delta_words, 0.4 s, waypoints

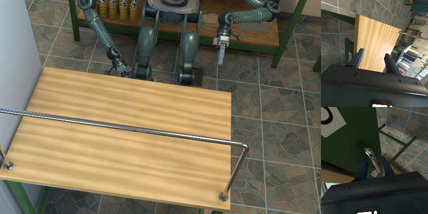R -48 1512 1290, 49 47 -73, 6 82 57, 38. L 371 1263 1261, -10 65 -75, -7 -76 -64, 60. Base. Camera 2210, 6 79 61, 100 -7 0

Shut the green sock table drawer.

R left 22 up 19 away 30 tipaway 0 open 3 L right 0 B500500500
